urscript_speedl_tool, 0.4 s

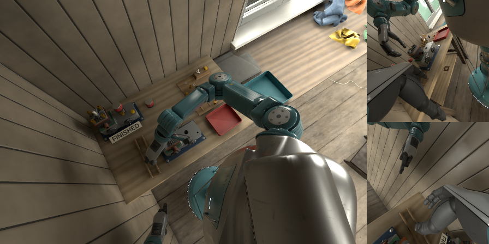R -130 749 123, -3 100 0, -69 -2 -72, 48, tips 15 12 124, 24 75 126, 6 74 125. L -104 820 -132, 0 100 0, -4 0 -100, 64, tips 15 7 124, 15 -100 125, 7 -44 75. Base. Camera 993, -3 94 35, 100 3 0

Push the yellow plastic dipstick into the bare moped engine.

speedl(in_tool([-0.109, -0.264, 0.042, -0.01, -0.02, 0.68]), a=5) # right
rq_move(184) # right
set_thumb([0.001, 0.020, -0.003]) # right
set_index([-0.001, -0.013, -0.003]) # right
set_middle([0.000, -0.013, -0.002]) # right
speedl(in_tool([0.000, 0.000, 0.000, 0.00, 0.00, 0.00]), a=5) # left
rq_move(83) # left
set_thumb([0.000, 0.000, 0.000]) # left
set_index([0.000, 0.000, 0.000]) # left
set_middle([0.000, 0.000, 0.000]) # left
set_base([0.000, 0.000, 0.000])
